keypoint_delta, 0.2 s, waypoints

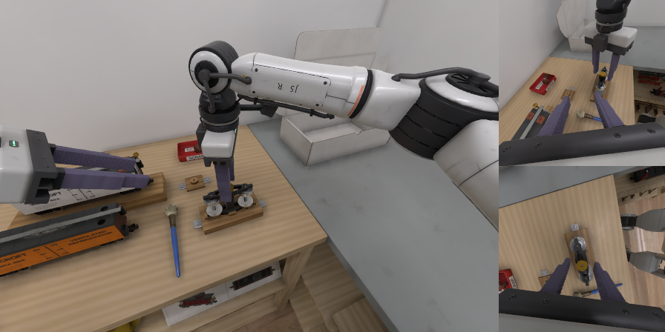R -51 339 309, -1 100 0, -4 0 -100, 55. L -223 256 269, 55 64 53, 70 -1 -72, 56. Base. Camera 453, 0 67 75, 100 0 0

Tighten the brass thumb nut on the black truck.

R501498500 L500500500 B500500500
